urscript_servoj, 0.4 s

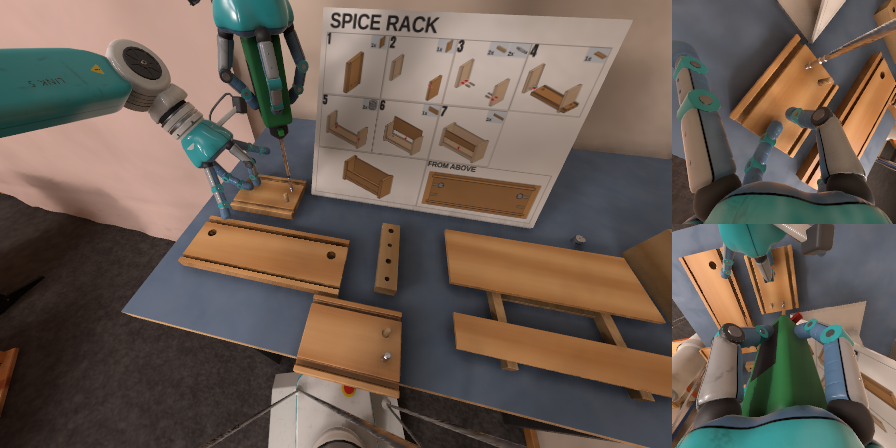R joints 92 5 -87 52 97 -78 136, 492 54 192, -1 0 -100, 30 -95 0, 35, tips 0 -23 122, 24 0 122, 0 25 122, -24 0 122. L joints 47 24 -45 51 -94 75 -89, 500 130 33, -17 -55 -82, -25 -78 57, 10, tips 0 12 123, 95 0 110, 0 -11 123, -90 0 114. Torso joints 544. Base. Head -5 52. Camera 149 -7 332, 61 -5 -79, -9 -100 0
servoj([1.6001, 0.0929, -1.5172, 0.9031, 1.7006, -1.3558, 2.3691]) # right
rq_move(185) # right
set_thumb([0.000, -0.023, 0.122]) # right
set_index([0.024, 0.000, 0.122]) # right
set_middle([0.000, 0.025, 0.122]) # right
set_ring([-0.024, 0.000, 0.122]) # right
servoj([0.8259, 0.4143, -0.7924, 0.8980, -1.6339, 1.3036, -1.5559]) # left
rq_move(236) # left
set_thumb([0.000, 0.012, 0.123]) # left
set_index([0.095, 0.000, 0.110]) # left
set_middle([0.000, -0.011, 0.123]) # left
set_ring([-0.090, 0.000, 0.114]) # left
set_torso([0.544])
set_base([0.000, 0.000, 0.0000])
set_head([-0.0889, 0.9069])

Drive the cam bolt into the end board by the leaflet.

servoj([1.5838, 0.0794, -1.5259, 0.8816, 1.6948, -1.3462, 2.3632]) # right
rq_move(215) # right
set_thumb([0.000, 0.008, 0.101]) # right
set_index([-0.019, 0.000, 0.087]) # right
set_middle([0.000, -0.018, 0.087]) # right
set_ring([0.018, 0.000, 0.087]) # right
servoj([0.8271, 0.4072, -0.7932, 0.8755, -1.6333, 1.3032, -1.5686]) # left
rq_move(197) # left
set_index([0.096, 0.000, 0.108]) # left
set_middle([0.000, -0.030, 0.129]) # left
set_ring([-0.094, 0.000, 0.110]) # left
set_head([-0.0909, 0.9082])
